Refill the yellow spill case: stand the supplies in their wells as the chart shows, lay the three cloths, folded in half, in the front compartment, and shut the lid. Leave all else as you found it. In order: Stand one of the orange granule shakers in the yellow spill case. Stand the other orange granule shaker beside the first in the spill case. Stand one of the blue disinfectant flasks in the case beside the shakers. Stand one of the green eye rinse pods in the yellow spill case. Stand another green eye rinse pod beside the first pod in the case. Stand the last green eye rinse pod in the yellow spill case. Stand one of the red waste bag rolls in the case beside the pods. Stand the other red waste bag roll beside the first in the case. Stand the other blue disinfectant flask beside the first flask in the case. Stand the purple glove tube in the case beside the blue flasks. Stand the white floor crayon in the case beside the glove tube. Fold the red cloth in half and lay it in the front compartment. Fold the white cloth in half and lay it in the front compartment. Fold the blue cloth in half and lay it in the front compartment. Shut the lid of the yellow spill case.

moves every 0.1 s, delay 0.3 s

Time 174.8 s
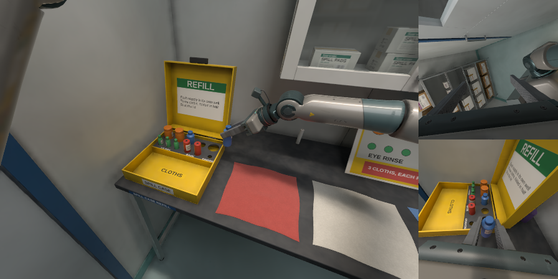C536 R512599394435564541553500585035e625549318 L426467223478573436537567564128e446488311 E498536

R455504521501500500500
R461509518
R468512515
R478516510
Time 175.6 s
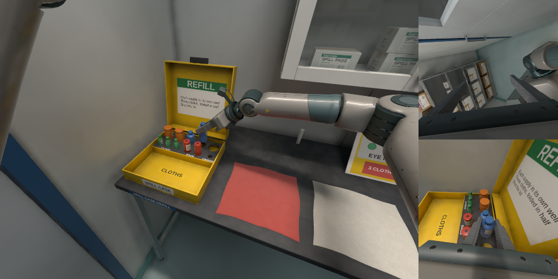C536 R489605405435564541553500585035e604551331 L426467223478573436537567564128e446488310 E498536

hold
hold
hold
hold
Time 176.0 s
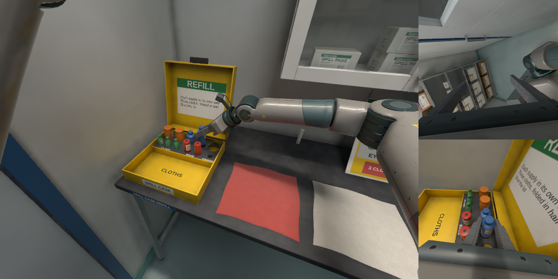C536 R489608405435564541553500585035e603553332 L426467223478573436537567564128e446488310 E498536

R499500499
R499501498
R499502498
R499503498
R500504499
R500504499
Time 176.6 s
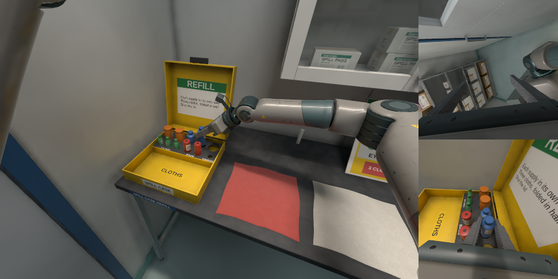C536 R488609405435564541553500585035e603554332 L426467223478573436537567564128e446488310 E498536

R500504499
R499505499
R499505499
R499506499e496502502
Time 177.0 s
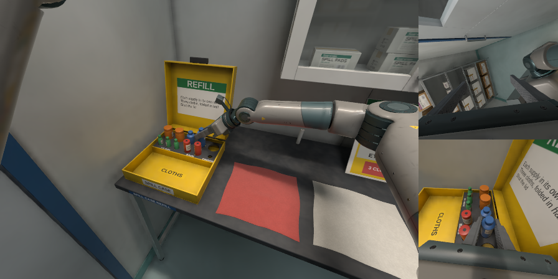C536 R488610405435564541553500585035e603554332 L426467223478573436537567564128e446488310 E498536

R500506499
R500506498
R500507498
R500507498
